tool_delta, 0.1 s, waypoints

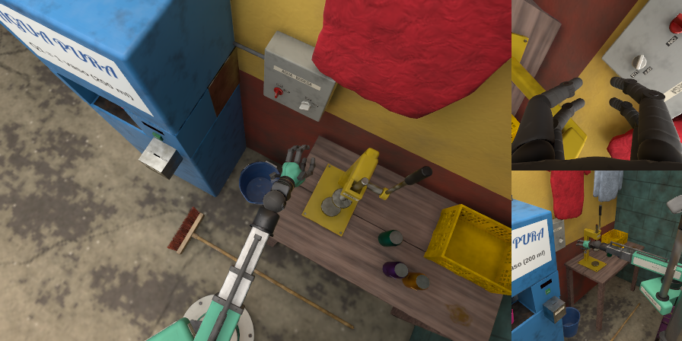R 174 1101 381, 50 37 78, -42 -69 59, 40, tips 18 -28 147, 18 28 146, -18 28 146, -18 -28 146. Camera 2230, -1 96 28, 100 1 0

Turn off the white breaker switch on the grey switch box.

R497564545487494511499t500500500i500500500m500500500r500500500
